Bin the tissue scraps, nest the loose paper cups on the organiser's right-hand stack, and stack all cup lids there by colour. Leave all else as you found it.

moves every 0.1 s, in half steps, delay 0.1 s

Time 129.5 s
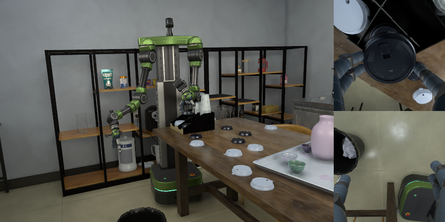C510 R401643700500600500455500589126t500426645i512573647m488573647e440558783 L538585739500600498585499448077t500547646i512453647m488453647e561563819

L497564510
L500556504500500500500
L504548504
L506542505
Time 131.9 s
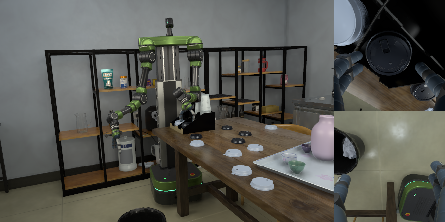C510 R401643700500600500455500589126t500426645i512573647m488573647e440558783 L538598741500600500586500449087t500553646i512448647m488448647e563564823

L554386470
L571396459498500500500
L584404453
L596418452498498498500m500500499
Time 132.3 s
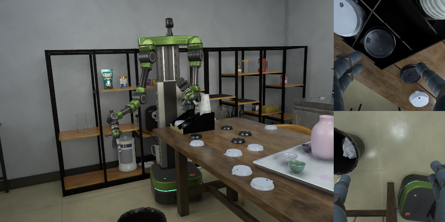C510 R401643700500600500455500589126t500426645i512573647m488573647e440558783 L545581736500600499586500449087t500553646i512448647m488448647e561563817

L607430457500496498500
L618444464502494498500
L624454471
L629458480500496500500
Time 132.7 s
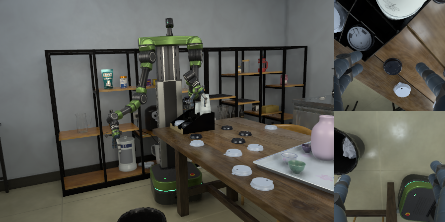C510 R401643700500600500455500589126t500426645i512573647m488573647e440558783 L563569728500600499587500450087t500553646i512448647m488448646e563561808

L632462486500496500500
L633468494
L635480500500496498500
L635498502500496498500
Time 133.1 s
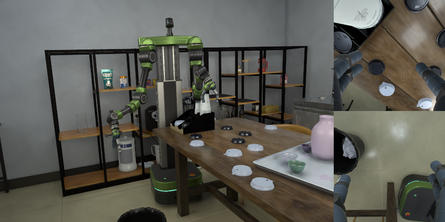C510 R401643700500600500455500589126t500426645i512573647m488573647e440558783 L585562725499600500588501453087t500553646i512448647m488448646e569559802

L634516504500496498500
L632532506498496498500
L630542510498496498500
L627548512498496500500
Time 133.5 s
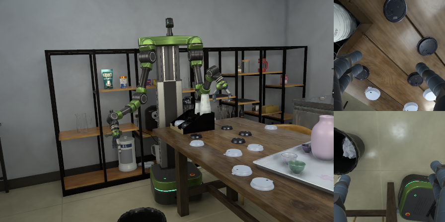C510 R401643700500600500455500589126t500426645i512573647m488573647e440558783 L610565725500600500589501455087t500553646i512448647m488448646e578559801

L627550512498496500500
L627550512
L627548514500496498500
L627548514500496498500
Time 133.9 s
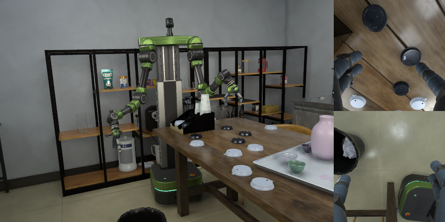C510 R401643700500600500455500589126t500426645i512573647m488573647e440558783 L632573726499600500590501457087t500553646i512448647m488448646e584558803

L627548516498496498500
L627550518498496498500
L627548518498496498500
L627548520
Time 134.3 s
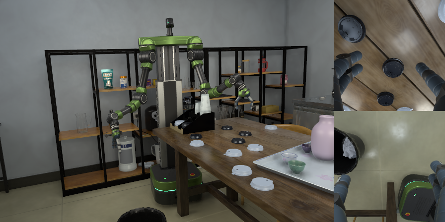C510 R401643700500600500455500589126t500426645i512573647m488573647e440558783 L651581728499600500591501458087t500553646i512448647m488448646e590557802

L627548520498496498500
L625548519
L625548519498496498500
L625548519
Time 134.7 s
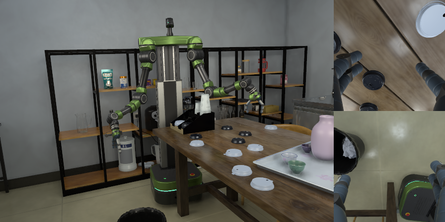C510 R401642700500600500455500589126t500426645i512573647m488573647e440558783 L672589731499600500592501460087t500553646i512448647m488448646e599553800

L624548521500496498500
L616550521
L605552517500496498500
L581554515
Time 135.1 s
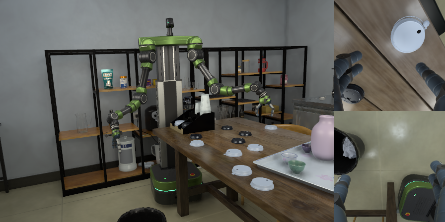C510 R401642700500600500455500589126t500426645i512573647m488573647e440558783 L693598734499600500593501462087t500553646i512448647m488448646e612546797

L555550510
L528534505
hold
L502504502498500500500
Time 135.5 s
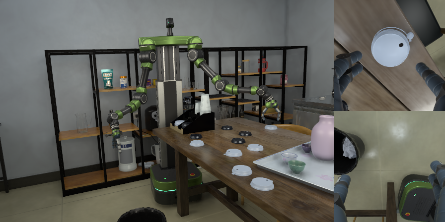C510 R401642700500600500455500589126t500426645i512573647m488573647e440558783 L705606736500600501593501463087t500553646i512448647m488448646e620539794

hold
hold
hold
L498528500t500505500i500495499m500495500
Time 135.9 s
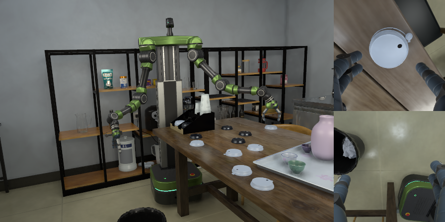C510 R401642700500600500455500589126t500426645i512573647m488573647e440558783 L705607736500600500593500463087t500553646i512448647m488448646e621538795

L498556500
L498570500
L500564500i500498500
L498544502
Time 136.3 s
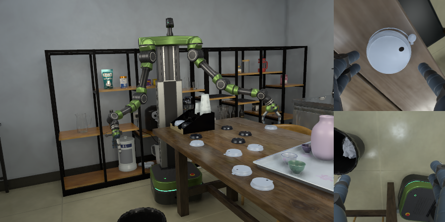C510 R401642700500600500455500589126t500426645i512573647m488573647e440558783 L705614736499600500593501463096t500557646i512444646m488444646e623536793

L498522502
L498508502
hold
hold
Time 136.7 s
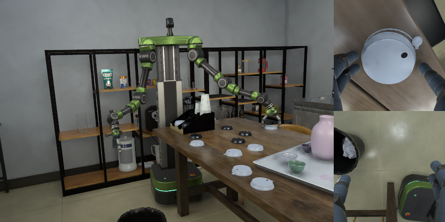C510 R401642700500600500455500589126t500426645i512573647m488573647e440558783 L705621736499600500593500463097t500558646i512443646m488444646e625533791

hold
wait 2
L498498504
hold
L498496504
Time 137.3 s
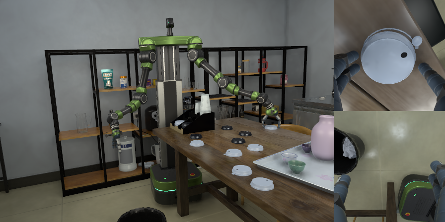C510 R401642700500600500455500589126t500426645i512573647m488573647e440558783 L705621736500600500593500463097t500558646i512443646m488444646e625533791

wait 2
L498498502
L498498502
Lt500496500i500505500m500505500
Lt500488500i500512500m500513500
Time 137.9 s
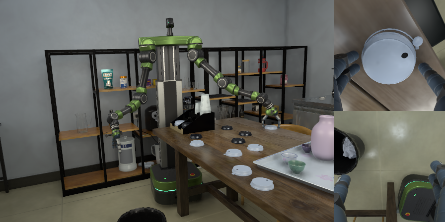C510 R401642700500600500455500589126t500426645i512573647m488573647e440558783 L705621736500600500593500463097t500557646i512443646m488444646e625533792

Li500512500m500513500
Lt500489500i500512500m500513500
Lt500499500i500501500m500501500
Lt500496500i500502500m500502500
Lt500492500i500505500m500505500
Lt500490500i500507500m500507500
hold
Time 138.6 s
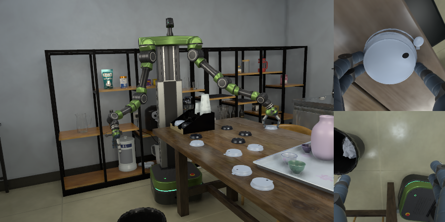C510 R401642700500600500455500589126t500426645i512573647m488573647e440558783 L705620736500600500593500463078t500548646i512452646m488454646e625533792

Lt500490500i500508500m500508500
hold
L498484502
L494456501
L480428502
L453408503500498500500
L427402502500496500500
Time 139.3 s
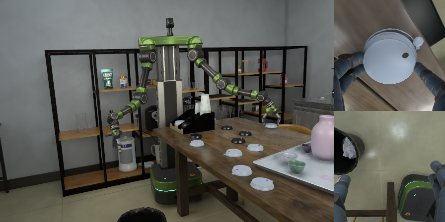C510 R401642700500600500455500589126t500426645i512573647m488573647e440558783 L704613736500600500593500463078t500548646i512453646m488454646e619540795

L403406502500494500500
L389412502502494502500
L383416504502494502500
L381416503
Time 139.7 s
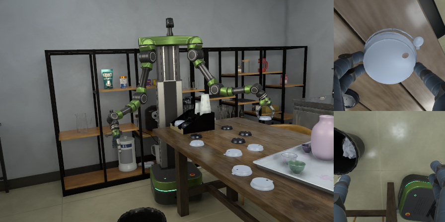C510 R401642701500600500455500589126t500426645i512573647m488573647e440558783 L690599736500600499594499466077t500548646i512453646m488454646e608548799

L381418503502496502500
L381418501
L383418504502496502500
L383418504
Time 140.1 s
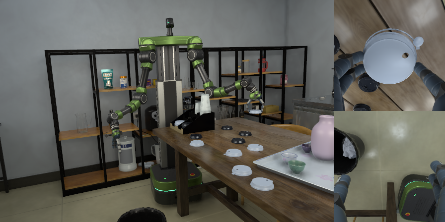C510 R401642700500600500455500589126t500426645i512573647m488573647e440558783 L671585736500600500595500468077t500548646i512453646m488454646e597555803

L383418504
L383418504
L383418506500500502500
L383418506500502502500
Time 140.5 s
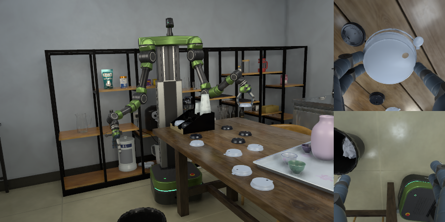C510 R401642700500600500455500589126t500426645i512573647m488573647e440558783 L651571737500600500595500469077t500548646i512453646m488454646e590557804

L383418506
L385416504500504500500
L392412498496508496500
L401406487491512489500
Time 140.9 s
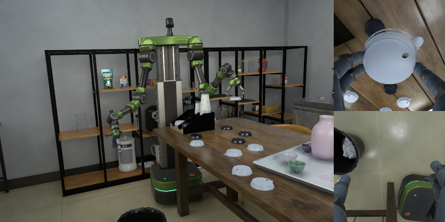C510 R401643700500600500455500589126t500426645i512573647m488573647e440558783 L629555737501600499595499468077t500548646i512453646m488454646e583558801

L410398474486514482500
L417390467482516478500
L419388465480518476500
L415394471480520476500
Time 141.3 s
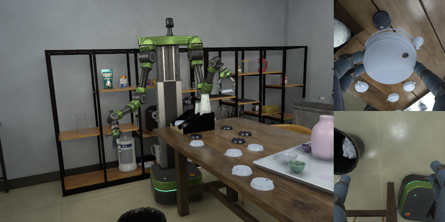C510 R401643700500600500455500589126t500426645i512573647m488573647e440558783 L615540734510599491591488461077t500548646i512453646m488454646e579556795

L402404477482520478500
L387426486484520482500
L374452495487520489500
L369484502492520495500
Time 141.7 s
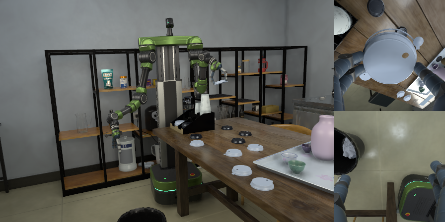C510 R401643700500600500455500589126t500426645i512573647m488573647e440558783 L599524729521595479584471453077t500548646i512453646m488454646e571552787

L368512508496522500500
L374538513499520506500
L379558519501520510500
L389572526505518513500
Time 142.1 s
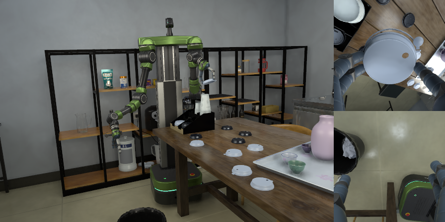C510 R401643700500600500455500589126t500426645i512573647m488573647e440558783 L574525729519594473576468444077t500548646i512453646m488454646e558555794

L394582533507518513500
L401588540509516513500
L409594547511514513500
L414596551513510513500
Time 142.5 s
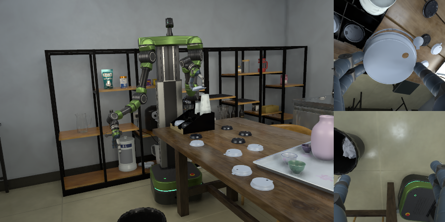C510 R401643700500600500455500589126t500426645i512573647m488573647e440558783 L557537734512596474573474436077t500548646i512453646m488454646e557559804

L422600556515510514500
L425600562515508512500
L430600567515508510500
L434600569515508508500
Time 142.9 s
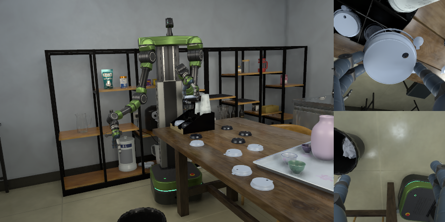C510 R401643700500600500455500589126t500426645i512573647m488573647e440558783 L543554743504598481570484430077t500548646i512453646m488454646e559563818

L436600572517508508500
L440602574517506506500
L446600577518504504500
L456598572516504500500
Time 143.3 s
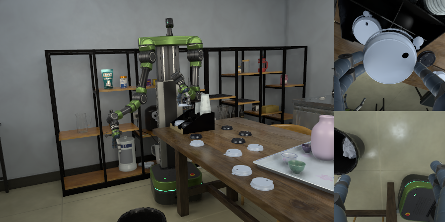C510 R401643700500600500455500589126t500426645i512573647m488573647e440558783 L531571754499600491567493426077t500548646i512453646m488454646e565565829

L469592563514502500500
L479582546510500499500
L489572529506500501500
L494562515
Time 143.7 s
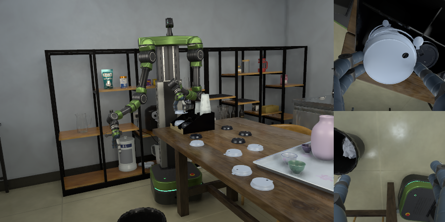C510 R401643700500600500455500589126t500426645i512573647m488573647e440558783 L525588765500600499567499425077t500548646i512453646m488454646e570565835

L497556508
L500550504
L502544502
L502538502
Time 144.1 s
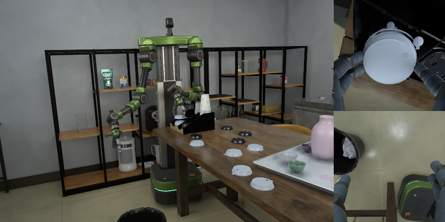C510 R401643700500600500455500589126t500426645i512573647m488573647e440558783 L524598767500600500566500425077t500548646i512453646m488454646e573565838

L502534502
L502530502
L500526502
L500518502
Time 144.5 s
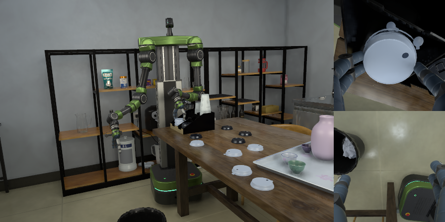C510 R401643700500600500455500589126t500426645i512573647m488573647e440558783 L524604767500600500566500425077t500548646i512453646m488454646e574564839

L502510502
hold
hold
L502500502
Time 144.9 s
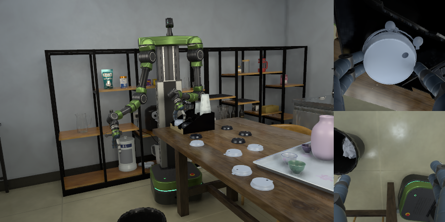C510 R401643700500600500455500589126t500426645i512573647m488573647e440558783 L524607767500600500566500425077t500548646i512453646m488454646e574564839

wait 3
L502500502
L504500500
hold
hold
L502500502
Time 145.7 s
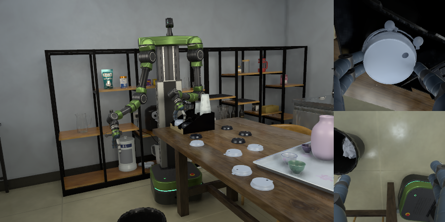C510 R401643700500600500455500589126t500426645i512573647m488573647e440558783 L524607767500600500566500425077t500548646i512453646m488454646e574564839

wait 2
R513476505500498500500 Lt500495500i500504500m500504500
R529452511500494500500 Lt500499500i500500501m500500501
R546424519500490500500 L502500502500502500500t500502500i500498500m500498500
R558406524500488500500 L502494502t500503500i500497500m500497500
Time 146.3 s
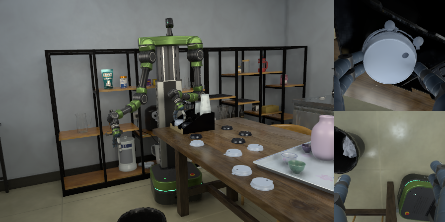C510 R403640701500600500454500589126t500426645i512573647m488573647e442559785 L524607767500600500566500425079t500548646i512452647m488453647e574564839

R564394525500488500500 L502472502500500500500t500504500i500496500m500496500
R568388525500486500500 L502440500t500504500m500497500
R570386526500486500500 L507408493500496500500t500504500i500498500
R569386528500486498500 L516388482500494500500t500502500m500498500
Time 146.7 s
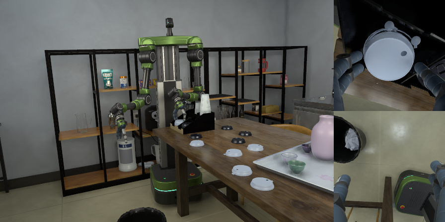C510 R413623705499600500447500585126t500426645i512573647m488573647e449562793 L524603767500600500566500425086t500552646i512448647m488450647e574564839

R569386528500486498500 L531384459496494502500
R569386528502486498500 L543390438492494501500m500499500
R572386526502486498500 L552398423490492501500
R570388526502486500500 L559402418488490499500
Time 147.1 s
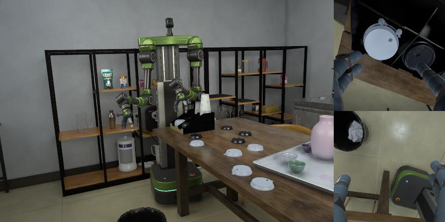C510 R424604709500600499441500580126t500426645i512573647m488573647e454564799 L528584761499600498568500427088t500553646i512448647m488448647e568565834

R562398525500486500500 L567404419486490497500
R552412522500488498500 L572402425484490496500
R535442516 L577400434483490494500
R519470508 L581400442483490492500
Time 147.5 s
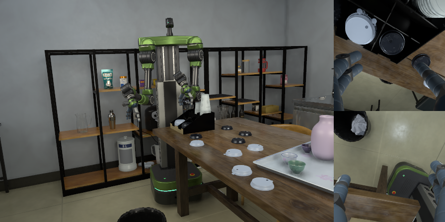C510 R435586713499600499434500576126t500426645i512573647m488573647e455564800 L539568746500600491572494431088t500553646i512448647m488448647e562564823

L588400451483488490500
L595404460483486488500
L606416471485484488500
L619430483489480489500
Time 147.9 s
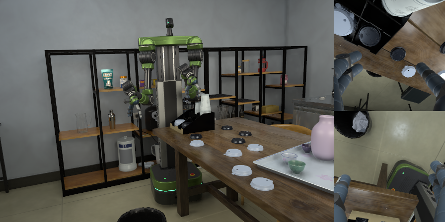C510 R437583713500600500433500575126t500426645i512573647m488573647e455564799 L553551737505598482576485437088t500553646i512448647m488448647e560562812

L629450496495474491500
L638466505499470494500
L641480513500468496500
L643488519502468498500
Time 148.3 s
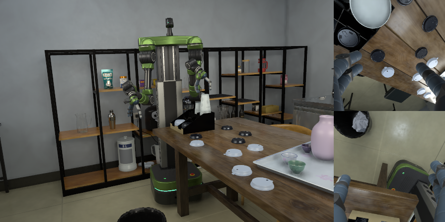C510 R437583713500600500433500575126t500426645i512573647m488573647e455564799 L574541734512597479583479449088t500553646i512448647m488448647e563560805

L642496525502466498500
L639502531504466500500
L633520536506464505500
L620542543507466509500
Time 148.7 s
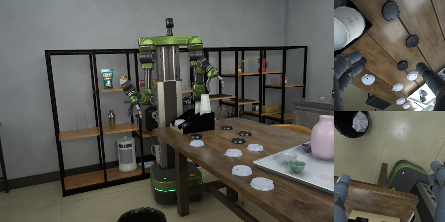C510 R438583713501600500433501575126t500426645i512573647m488573647e455564799 L599540738516597483592479466088t500553646i512448647m488448647e570559803

L589574548510468515500
L557602550514470522500
L529620551516472524500
L515630550516474522500
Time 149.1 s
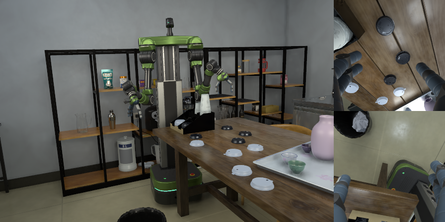C510 R438583713500600500433500575126t500426645i512573647m488573647e455564799 L616553746508599493598491485088t500553646i512448647m488448647e576562811

R500498502 L520632538512480515500
L533632526507484509500
L544632517502486502500
L549630513500488500500
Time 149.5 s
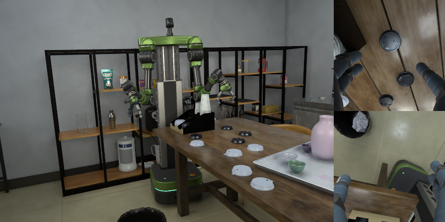C510 R438583713500600500433500575126t500426645i512573647m488573647e455564799 L619573752500600500600500495088t500553646i512448647m488448647e574563820

L545618511498490498500
L539600508498492498500
L525566507498494498500
hold
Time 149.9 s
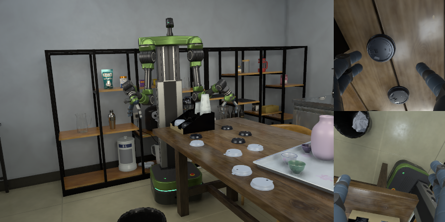C510 R438583713500600500433500575126t500426645i512573647m488573647e455564799 L628595753500600501600500502088t500553646i512448647m488448647e572564826

hold
hold
hold
hold
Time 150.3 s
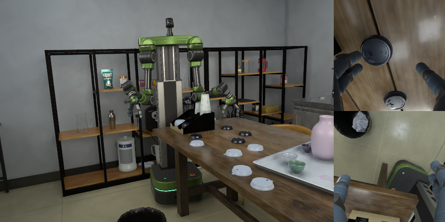C510 R438583713500600500433500575126t500426645i512573647m488573647e455564799 L629598754500600500600500503088t500553646i512448647m488448647e572564827

hold
hold
L500498500
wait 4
B500498503
B499495509
L498498502 B499491516
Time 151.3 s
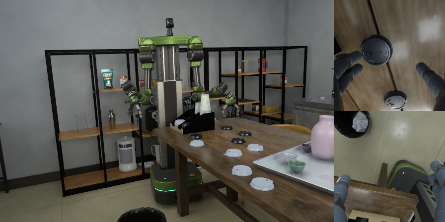C510 R438583713500600500433500574126t500426645i512573647m488573647e455564799 L629597754500600500600500504088t500553646i512448647m488448647e572564827

B499487522
B499483528
B498479533
B498476539
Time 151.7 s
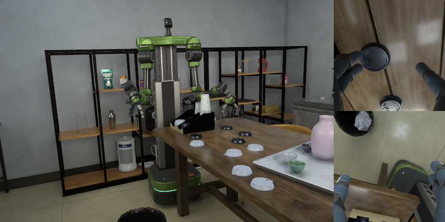C510 R442583707500600500428500569126t500426645i512573647m488573647e452564793 L629597762500600500599500511088t500553646i512448647m488448647e565564831

B498473545
B498470551
B498466556
B498463560
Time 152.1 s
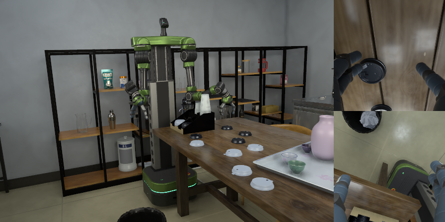C510 R448583698500600500420500560126t500426645i512573647m488573647e448564785 L627597776500600500597500523088t500553646i512448647m488448647e557564836

B498461564
B497459568
B497457572
B498455575
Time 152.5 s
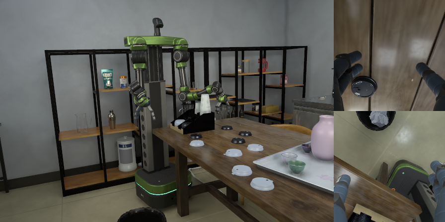C510 R461583685500600500410500543126t500426645i512573647m488573647e443564771 L621597797500600500591500542088t500553646i512448647m488448647e540564842

B498453578
B498452580
B498451582
B498450583
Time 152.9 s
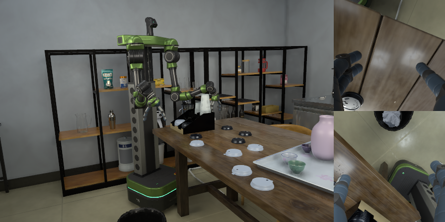C510 R479583674500600500402500520126t500426645i512573647m488573647e442564753 L608597820500600500578500562088t500553646i512448647m488448647e519564845

B498450583
B498450583
B498450584
B498450583
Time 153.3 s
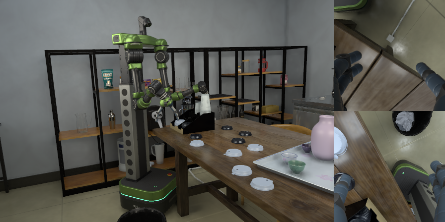C510 R501583666500600500400500495126t500426645i512573647m488573647e445564734 L589597840500600500560500580088t500553646i512448647m488448647e497564842

B498451581
B498452580
B498453578
B498454575
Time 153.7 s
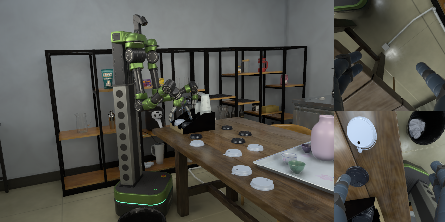C510 R527583665500600500406500467126t500426645i512573647m488573647e456564712 L562597857500600500535500594088t500553646i512448647m488448647e471564831

B498457572
B498459568
B498461564
B498464560
